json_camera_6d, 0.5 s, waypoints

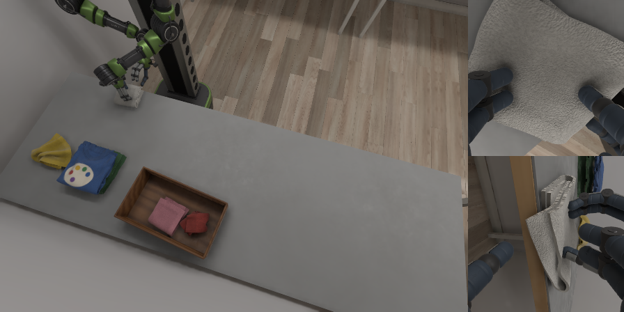R -547 -432 1255, -27 96 -2, -8 -5 -100, 60, tips 0 -39 145, 12 38 146, -12 38 146. L -595 -352 1212, 0 34 94, -30 -90 32, 60, tips 0 39 145, 12 -38 147, -12 -38 146. Base. Camera 1835, 1 -34 -94
{"right": {"position": [-0.547, -0.432, 1.255], "rotation": [0.959, 0.269, -0.086, -0.076, -0.046, -0.996], "gripper": 0.060, "thumb": [0.000, -0.039, 0.145], "index": [0.012, 0.038, 0.146], "middle": [-0.012, 0.038, 0.146]}, "left": {"position": [-0.595, -0.352, 1.212], "rotation": [-0.953, 0.286, -0.101, -0.303, -0.898, 0.320], "gripper": 0.060, "thumb": [0.000, 0.039, 0.145], "index": [0.012, -0.038, 0.147], "middle": [-0.012, -0.038, 0.146]}, "base": [0.000, 0.000, 0.000]}

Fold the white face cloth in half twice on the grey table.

{"right": {"position": [-0.552, -0.415, 1.254], "rotation": [0.960, 0.268, -0.085, -0.075, -0.046, -0.996], "gripper": 0.060, "thumb": [0.000, -0.039, 0.145], "index": [0.012, 0.039, 0.147], "middle": [-0.012, 0.038, 0.146]}, "left": {"position": [-0.595, -0.352, 1.213], "rotation": [-0.952, 0.287, -0.101, -0.305, -0.897, 0.320], "gripper": 0.061, "thumb": [0.000, 0.039, 0.146], "index": [0.012, -0.038, 0.147], "middle": [-0.012, -0.039, 0.147]}, "base": [0.000, 0.000, 0.000]}
